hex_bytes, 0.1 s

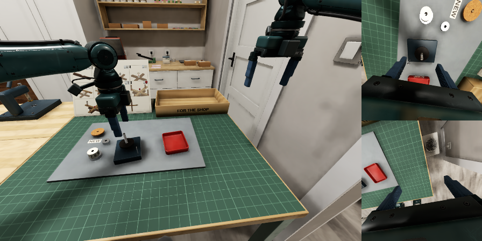R 267 123 412, 0 100 1, 100 0 10, 110. L -196 251 360, 0 100 0, -10 0 99, 76. Base. Camera 382, 0 54 84, 100 0 0

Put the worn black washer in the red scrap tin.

800800800800800800000804801878800800800705800800800
